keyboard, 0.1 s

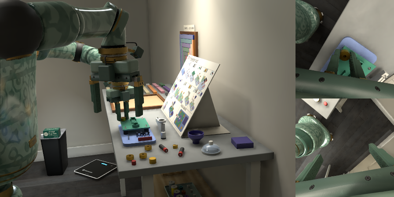R -85 198 762, 0 100 0, 89 0 -46, 110. L -121 360 1258, 0 100 1, 85 -1 52, 23. Base. Camera 414, -1 22 97, 100 5 0

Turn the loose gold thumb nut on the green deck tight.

L> x23
